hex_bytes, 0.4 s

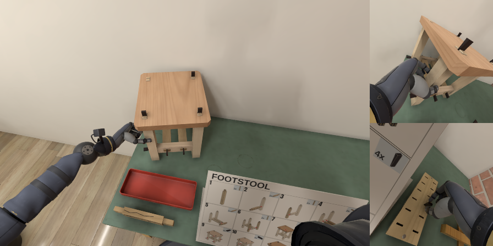R 556 699 87, -1 100 2, 19 -2 98, 6, tips 15 32 125, 16 62 126, 7 43 74, -10 40 66, -22 39 59. L -143 563 396, 90 43 7, 7 0 -100, 17, tips 16 -26 124, 16 -71 125, 6 -45 63, -10 -42 56, -22 -42 51. Base. Head -11 51. Camera 745, 0 77 63, 100 0 0

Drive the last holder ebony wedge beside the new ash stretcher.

800800800800800800FFF8028627FC80E7987FF800800800800800800800800800800800800800800800FB4800800800800800800800800800800800800800800800800800800800800
